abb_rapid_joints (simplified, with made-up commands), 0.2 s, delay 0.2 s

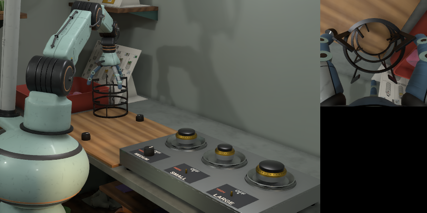R joints -43 54 52 -6 69 -39, 474 457 151, 0 -1 -100, 10 100 -1, 142, tips 0 -96 137, 83 48 137, -84 49 137. Torso joints 276. Base. Camera -638 -1339 673, 59 75 -29, 79 -61 1
MoveAbsJ [-43.3,54.4,51.5,-6.0,68.8,-39.2], v10, fine, tool0;
g_MoveTo 142.1;
Set_thumb [0.0,-96.4,137.1];
Set_index [83.0,47.9,137.4];
Set_middle [-83.7,48.6,136.8];
Set_torso [276.2];
Set_base [0.0,0.0,0.0];

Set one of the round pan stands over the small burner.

MoveAbsJ [-43.2,55.8,52.5,-6.1,66.4,-39.1], v30, fine, tool0;
Set_thumb [0.0,-84.7,143.1];
Set_index [69.5,39.9,145.3];
Set_middle [-69.6,40.2,144.9];
